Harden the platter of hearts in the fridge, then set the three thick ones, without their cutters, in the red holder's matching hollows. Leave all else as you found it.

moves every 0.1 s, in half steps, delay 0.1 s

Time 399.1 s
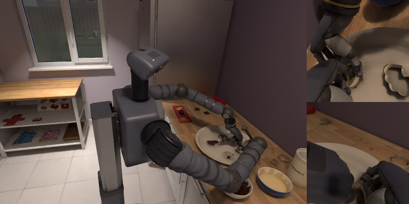C527 R642686460471585544583500556039t515509625i515582625m506545563r490543556l478542551e578653371 L626686463482598508410481538072t515513623i515394624m507456575r490460566l479461559e546612508

L500486500i500511502
L496466501t500491501i500511501
L483450505t500496500i500501499
R499496496 L473446512500496500500
R497488489t501537492 L471458516496486498500t500497501i500498500
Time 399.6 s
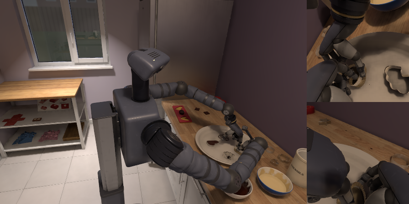C527 R642687460471585544583500556039t516509625i515582625m506545563r490543556l478542551e578653371 L624678464481598508410480538056t515502624i515405626m507456575r490460566l479461559e545609510

R495478477e505496470 L481472515492476497500t500499500i500502500e482470531
R494466462 L498488510492468497500
R491456445 L513496505490464496500t500501500
R489456428 L517500500490462496500
R488460418 L517500500492462494500
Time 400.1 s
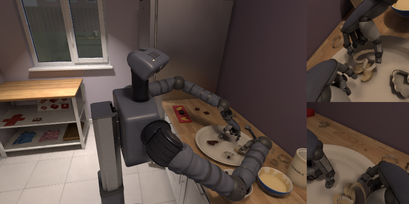C527 R641678450471585544583500555039t515509625i515582625m506545563r490543556l478542551e579652362 L622673466484599496402485515055t515501624i515406625m507456575r490460566l479461559e542603516

R483464413 L517500500492464491500
R485466415 L516500502492464491500
R487470423 L516500502490464493500
R490476438 L516500502490464493500e507496490
R492482455 L516502502492462491500
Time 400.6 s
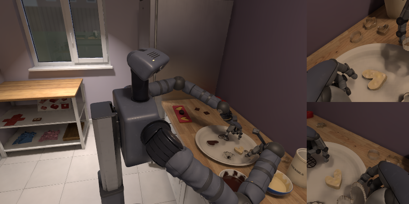C527 R637669429471585544583499555039t515509625i515582625m506545563r490543556l478542551e575651342 L627673466494599484402491482055t515501625i515406625m507456575r490460566l479461559e542603515

R495488472 L516500502493462490500
R497494486 L514502500495464491500
L516500502495464491500
R500500500 L516500502493462490500
L516500499493462490500e512500478
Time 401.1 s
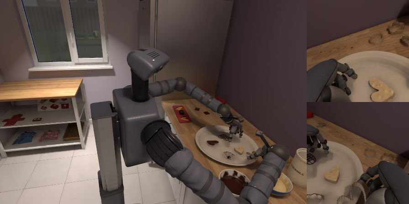C527 R636667423471585544583500556039t515509625i515582625m506545563r490543556l478542551e573650337 L632673466509597479413497450055t515501625i515406625m507456575r490460566l479461559e544603512

L514502500495466491500e512502478
L513500499496470493500
L508500500497478494500
L506500500499486496500
hold
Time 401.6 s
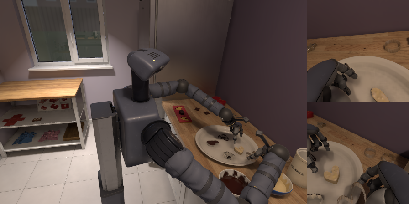C527 R636667423471585544583500556039t515509625i515582625m506545563r490543556l478542551e574650337 L636673466522595478429500429055t515501625i515406625m507456575r490460566l479461559e547604507

hold
hold
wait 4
L504510496
L510524490500504500500
L516542482500506500500
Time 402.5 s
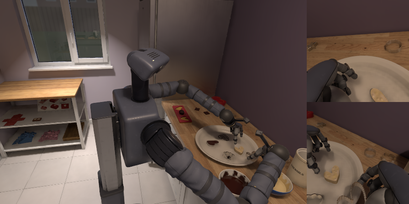C527 R636667423471585544583500556039t515509625i515582625m506545563r490543556l478542551e574650337 L637675465522595478430500428055t515501625i515406625m507456575r490460566l479461559e547605506

L520550478500508500500
L517552481500506500500
L510546487499504499500e508526476
L503536494
L501524499
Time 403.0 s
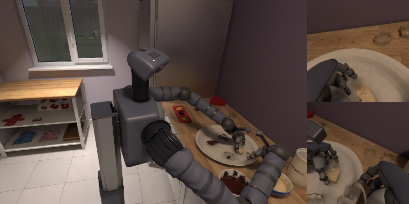C527 R636667423471585544583500556039t515509625i515582625m506545563r490543556l478542551e573650337 L641688461521595477426500432055t515501625i515406625m507456575r490460566l479461559e550615499

L500514500
hold
hold
Rt501537492
hold
hold
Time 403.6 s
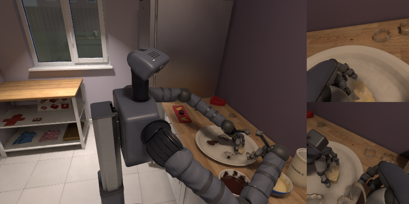C527 R636667423471585544583500556039t515509625i515582625m506545563r490543556l478542551e573650337 L641690461521595477426500432055t515501625i515406625m507456575r490460566l479461559e550616498

Lt500496500i500506500
L500500500
Lt500496500i500506500
Lt500496500i500506500
Lt500496500i500506500
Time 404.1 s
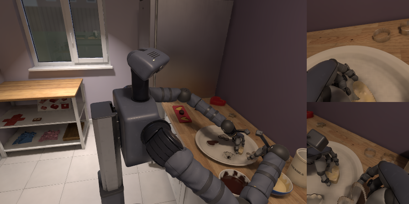C527 R636667423471585544583500556039t513509625i515582625m506545563r490543556l478542551e573650337 L641690461521595477426500432048t515497625i515411625m507456575r490460566l479461559e550616498

Lt500496500i500506500
Lt500496500i500505500
Lt500496500i500505500
Lt500499500i500502500
Rt504537492 Lt500495500i500506500m500500498r500499499l500500499
Lt500490500i500510499m500500497r500500497l501500497
